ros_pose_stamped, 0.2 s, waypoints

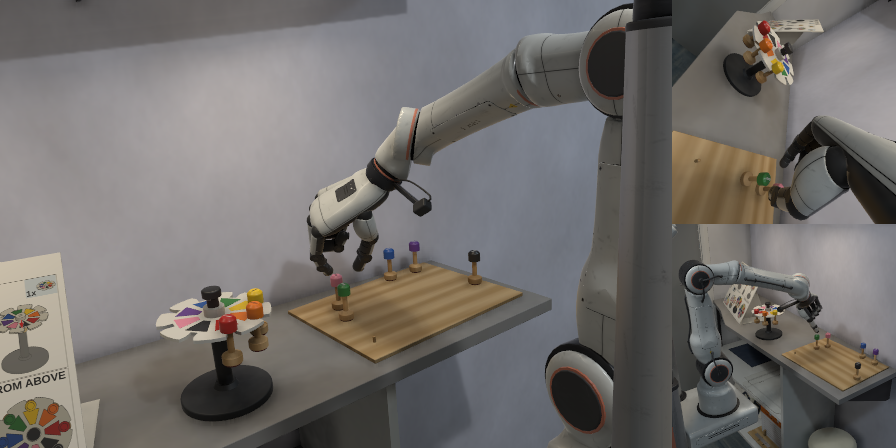R 582 22 125, 41 -22 -89, 47 88 0, 20, tips 21 37 177, 22 95 178, 9 62 105, -14 57 94, -30 56 85. Base. Camera -257 548 469, 82 -51 -26, -55 -83 -10
pose: {position: {x: 0.5822, y: 0.0225, z: 0.1254}, orientation: {x: 0.232, y: 0.943, z: -0.060, w: 0.232}}
gripper: {position: 0.0196}
thumb: {thumb_x: 0.0209, thumb_y: 0.0375, thumb_z: 0.1770}
index: {index_x: 0.0216, index_y: 0.0949, index_z: 0.1785}
middle: {middle_x: 0.0090, middle_y: 0.0618, middle_z: 0.1053}
ring: {ring_x: -0.0141, ring_y: 0.0571, ring_z: 0.0938}
little: {little_x: -0.0301, little_y: 0.0556, little_z: 0.0849}
base: {forward: 0.0000, left: 0.0000, turn_left: 0.000}

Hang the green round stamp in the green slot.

pose: {position: {x: 0.5815, y: 0.0232, z: 0.1237}, orientation: {x: 0.232, y: 0.943, z: -0.060, w: 0.232}}
gripper: {position: 0.0193}
thumb: {thumb_x: 0.0210, thumb_y: 0.0368, thumb_z: 0.1769}
index: {index_x: 0.0214, index_y: 0.0943, index_z: 0.1784}
middle: {middle_x: 0.0088, middle_y: 0.0614, middle_z: 0.1052}
ring: {ring_x: -0.0142, ring_y: 0.0572, ring_z: 0.0935}
little: {little_x: -0.0297, little_y: 0.0556, little_z: 0.0851}
